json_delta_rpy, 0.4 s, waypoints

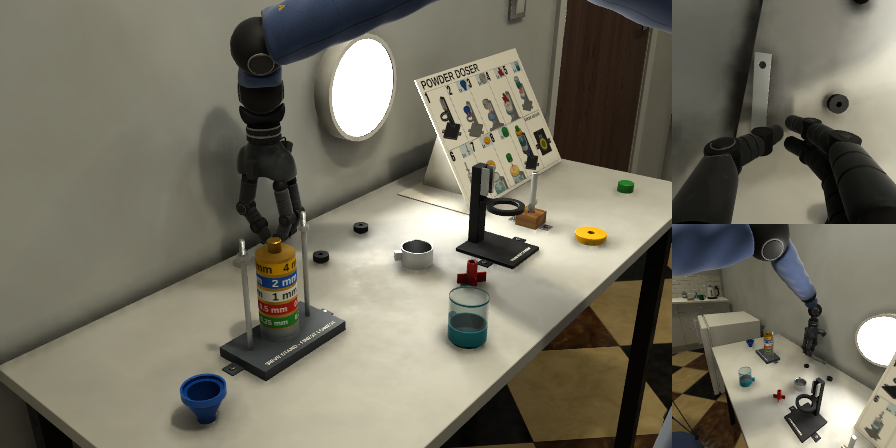R 972 -123 56, 0 0 -100, -94 -34 0, 0, tips 0 -12 177, 15 11 178, -15 11 178. Base. Camera -2 564 604, 69 -60 -41, -66 -75 -2

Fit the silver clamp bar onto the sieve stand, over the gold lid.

{"arm": {"position": {"x": -3.5, "y": 2.7, "z": -0.7}, "rotation": {"roll": -0.4, "pitch": -0.1, "yaw": -21.6}, "grip": 0.25, "thumb": {"thumb_x": 0.0, "thumb_y": -19.0, "thumb_z": 0.0}, "index": {"index_x": 0.0, "index_y": 19.0, "index_z": 0.0}, "middle": {"middle_x": 0.0, "middle_y": 18.0, "middle_z": 0.0}}}
